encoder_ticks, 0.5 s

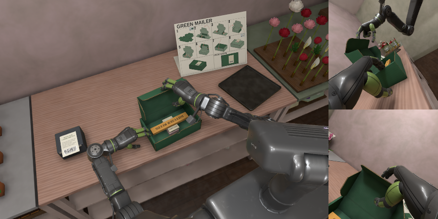R joints 45 18 -43 119 3 -68 44, 553 -7 1069, 62 29 -73, 71 18 68, 68, tips 15 6 124, 24 87 125, 6 92 123, -10 41 64, -21 39 58. L joints 35 22 -6 64 99 -92 -81, 521 160 885, 6 -64 -76, -6 76 -65, 66, tips 15 -7 125, 24 -87 125, 7 -87 125, -10 -40 66, -22 -39 59. Torso joints 407. Base. Camera -9 271 1806, 55 -24 -80, -47 -88 -6
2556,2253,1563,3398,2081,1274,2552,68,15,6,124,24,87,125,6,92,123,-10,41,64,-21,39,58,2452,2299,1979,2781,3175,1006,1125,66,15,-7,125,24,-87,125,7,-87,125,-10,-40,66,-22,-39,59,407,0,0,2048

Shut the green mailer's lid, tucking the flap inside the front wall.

2793,2187,1601,3227,2366,1038,2561,66,15,6,124,24,87,125,6,87,125,-10,41,66,-22,39,60,2450,2301,1968,2776,3156,1009,1128,50,15,-7,125,24,-86,126,5,-63,121,-10,-40,65,-21,-39,59,406,0,0,2048
